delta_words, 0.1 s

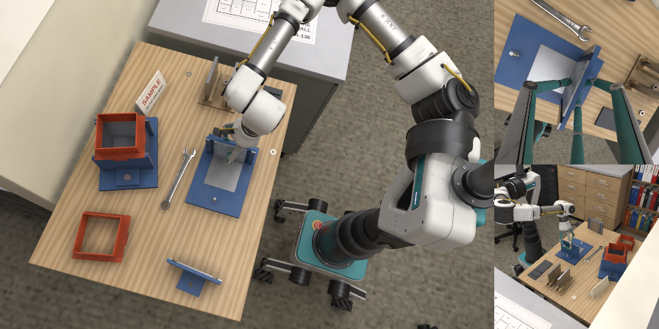R 41 913 397, -21 97 12, 33 -4 94, 9, tips 0 -17 199, 9 5 198, -3 6 199. Base. Camera 987, 9 93 35, 100 -10 0

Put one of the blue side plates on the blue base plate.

R right 0 tipaway 0 open 4t500497500i504500500m498499500 B500500500
